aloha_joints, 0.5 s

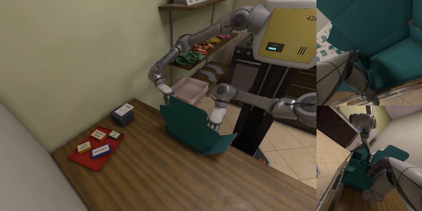R joints -1 64 -9 96 119 -63 -88, 471 -434 983, 20 30 -93, 21 92 34, 44, tips 14 21 134, 25 81 135, 6 81 135, -11 82 131. L joints 58 2 -100 94 23 -95 124, 449 -163 923, -4 -1 -100, -98 -18 4, 104, tips 9 8 134, 25 -142 112, 7 -142 112, -12 -143 108. Torso joints 931. Base. Camera 1059 24 1599, -56 -54 -63, -65 75 -7
[1.004, 0.030, -1.738, 1.633, 0.409, -1.663, 2.171, 1.00, 0.009, 0.008, 0.134, 0.025, -0.142, 0.112, 0.007, -0.142, 0.112, -0.012, -0.143, 0.108, -0.021, 1.115, -0.153, 1.670, 2.080, -1.097, -1.531, 0.42, 0.014, 0.021, 0.134, 0.025, 0.081, 0.135, 0.006, 0.081, 0.135, -0.011, 0.082, 0.131, 0.931, 0.000, 0.000, 0.000]

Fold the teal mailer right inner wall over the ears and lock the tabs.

[0.980, -0.025, -1.684, 1.551, 0.450, -1.708, 2.217, 1.00, 0.009, 0.008, 0.134, 0.025, -0.142, 0.112, 0.006, -0.138, 0.114, -0.011, -0.143, 0.108, -0.019, 1.115, -0.153, 1.668, 2.080, -1.098, -1.531, 0.42, 0.013, 0.020, 0.134, 0.025, 0.081, 0.135, 0.006, 0.081, 0.135, -0.011, 0.081, 0.131, 0.931, 0.000, 0.000, 0.000]
